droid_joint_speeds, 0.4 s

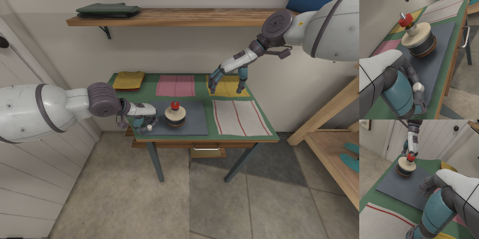R joints -33 128 63 96 -46 56 122, 744 -207 896, -1 0 -100, 9 100 0, 96, tips 21 -1 153, 34 116 155, 9 116 155. L joints 110 62 -89 125 63 -50 24, 635 143 755, 0 1 -100, -70 71 1, 8, tips 24 -37 133, 27 -76 135, 9 -54 85. Torso joints 290. Base. Head 0 48. Camera 254 0 1238, 67 0 -74, 0 -100 0

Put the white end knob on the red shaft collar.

[0.00, 0.00, 0.00, 0.00, 0.00, 0.00, 0.00, 0.19, 0.000, 0.000, 0.000, 0.000, 0.000, 0.000, 0.000, 0.000, 0.000, 0.01, 0.00, 0.01, 0.01, 0.01, -0.01, 0.00, 1.00, 0.000, 0.000, 0.000, 0.000, 0.000, 0.000, 0.000, 0.000, -0.010, 0.000, 0.000, 0.000, 0.000, 0.00, 0.00]
